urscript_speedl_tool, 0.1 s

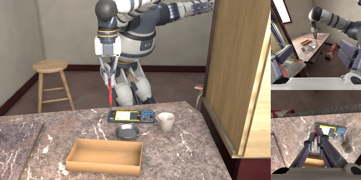R -87 327 798, 1 100 0, 99 -1 12, 5. L 312 134 1179, -75 7 -66, -65 16 75, 120. Camera 461, 0 42 91, 100 -1 0

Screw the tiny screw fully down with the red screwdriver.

speedl(in_tool([-0.005, 0.005, -0.007, 0.00, -0.01, -2.03]), a=5) # right
rq_move(240) # right
speedl(in_tool([0.000, 0.000, 0.000, 0.00, 0.00, 0.00]), a=5) # left
rq_move(0) # left
